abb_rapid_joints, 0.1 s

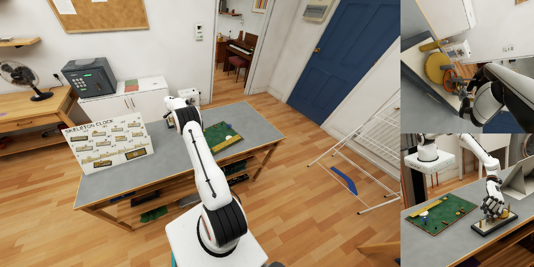R joints 9 60 58 -73 47 23, 850 -283 75, -17 -59 -79, 96 -28 0, 9, tips 24 46 154, 25 89 156, 10 63 93, -14 59 83, -31 58 75. Torso joints 535. Camera 13 114 783, 60 -36 -72, -52 -86 0
MoveAbsJ [8.9,59.6,57.8,-73.4,46.6,23.4], vmax, fine, tool0;
g_MoveTo 8.7;
Set_thumb [24.2,46.0,153.9];
Set_index [25.0,89.2,156.2];
Set_middle [9.5,62.8,92.5];
Set_ring [-14.1,58.8,83.0];
Set_little [-30.8,58.0,74.8];
Set_torso [534.8];

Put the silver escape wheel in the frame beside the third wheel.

MoveAbsJ [9.6,57.5,56.9,-68.6,49.0,16.1], vmax, fine, tool0;
g_MoveTo 10.1;
Set_thumb [24.6,44.9,153.9];
Set_index [24.9,89.5,156.7];
Set_middle [8.5,61.9,103.0];
Set_ring [-14.1,57.2,91.1];
Set_little [-31.0,56.2,81.0];
